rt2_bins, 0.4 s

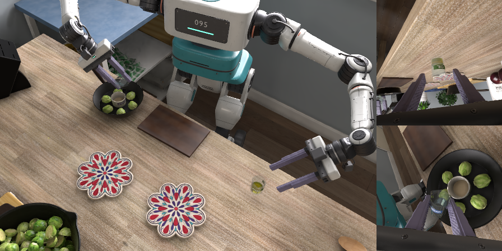R 344 -233 74, -15 55 -82, 49 -68 -55, 42. L 526 406 72, 41 -71 -57, 87 50 0, 66. Base. Camera 1140 329 978, -60 -22 -77, -37 93 3

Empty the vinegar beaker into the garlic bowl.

0 129 133 129 116 149 93 177 128 128 128 128 128 128 124 128 128 128
